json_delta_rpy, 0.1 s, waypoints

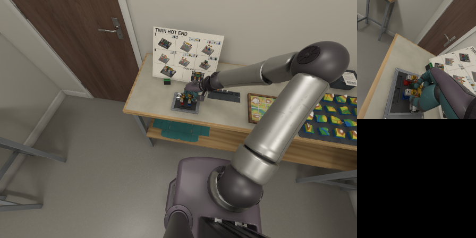R 521 168 84, 2 3 -100, 40 92 4, 11, tips 15 29 124, 15 65 126, 6 44 74, -10 40 65, -22 39 60. Base. Camera 6 163 791, 46 7 -88, 14 -99 0

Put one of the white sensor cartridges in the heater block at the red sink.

{"arm": {"position": {"x": 6.1, "y": 1.1, "z": 29.0}, "rotation": {"roll": -0.1, "pitch": 0.2, "yaw": 0.0}, "thumb": {"thumb_x": -0.2, "thumb_y": 0.1, "thumb_z": 0.0}, "index": {"index_x": 0.0, "index_y": 0.5, "index_z": 0.1}, "middle": {"middle_x": -0.1, "middle_y": 0.1, "middle_z": 0.2}, "ring": {"ring_x": 0.0, "ring_y": 0.1, "ring_z": 0.2}, "little": {"little_x": 0.2, "little_y": 0.0, "little_z": 0.0}}, "base": {"forward": 0.1, "left": -0.1, "turn_left": 0.0}}
